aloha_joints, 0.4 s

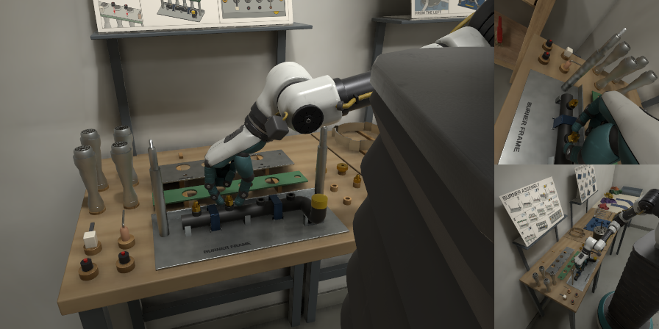R joints -31 39 111 23 -41 17, 306 -383 57, 0 -1 -100, 100 4 -1, 9, tips 15 30 124, 15 64 125, 7 43 74, -10 41 66, -21 39 59. Torso joints 462. Base. Camera 191 156 393, 13 -89 -44, -99 -14 -2
[-0.542, 0.688, 1.942, 0.401, -0.709, 0.302, 0.09, 0.015, 0.030, 0.124, 0.015, 0.064, 0.125, 0.007, 0.043, 0.074, -0.010, 0.041, 0.066, -0.021, 0.039, 0.059, 0.462, 0.000, 0.000, 0.000]

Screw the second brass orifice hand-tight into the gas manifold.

[-0.477, 0.914, 1.863, 1.193, -0.716, -0.613, 0.09, 0.016, 0.030, 0.124, 0.015, 0.063, 0.125, 0.007, 0.043, 0.074, -0.010, 0.041, 0.065, -0.022, 0.039, 0.059, 0.462, 0.000, 0.000, 0.000]
